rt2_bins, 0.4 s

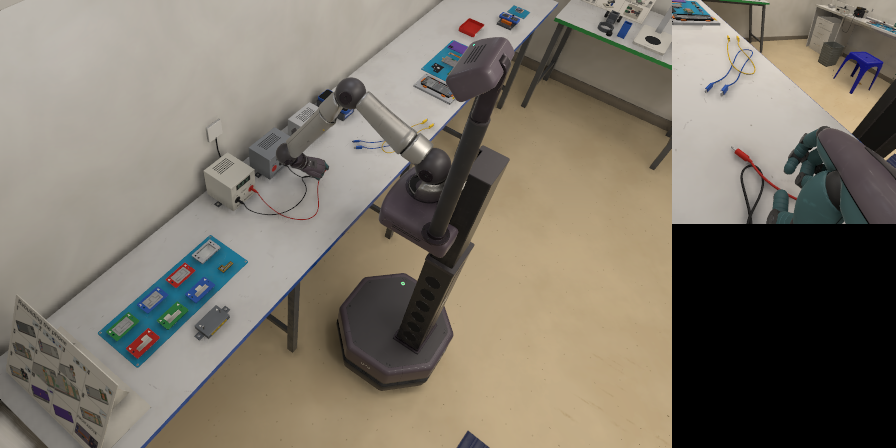R 522 -2 75, 27 -32 -91, -81 -59 -4, 9, tips 17 30 107, 18 65 108, 6 43 74, -10 41 66, -21 39 59. Base. Camera -284 1195 1612, 30 -53 -79, -81 -58 8

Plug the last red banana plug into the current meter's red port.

0 121 95 108 118 129 86 231 128 128 128 128 128 128 128 128 128 128 128 128 128 128 128 128 128 128
